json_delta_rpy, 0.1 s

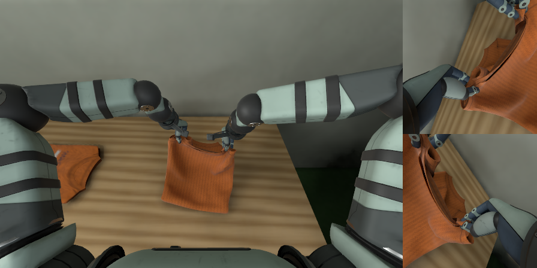R 440 -93 209, -27 -1 -96, 96 4 -27, 0, tips 12 30 104, 18 40 105, 3 41 106, -11 39 102. L 473 84 211, -24 11 -96, -87 41 27, 0, tips 14 -34 105, 18 -47 106, 4 -46 105, -11 -41 102. Base. Head 0 52. Camera 131 0 688, 61 0 -79, 0 -100 0

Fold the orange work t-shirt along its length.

{"right": {"position": {"x": 7.6, "y": -1.7, "z": -8.3}}, "left": {"position": {"x": 7.9, "y": -1.1, "z": -8.3}}}
